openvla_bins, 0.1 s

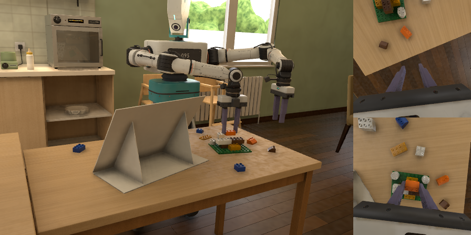R 246 61 1403, -4 97 26, 97 -3 25, 46. L 502 6 1489, -4 97 26, -25 -26 93, 46. Base. Camera 482, 4 -97 -26

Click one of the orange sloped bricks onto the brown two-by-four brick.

127 130 129 128 128 128 73 128 128 128 128 128 128 92 128 128 128
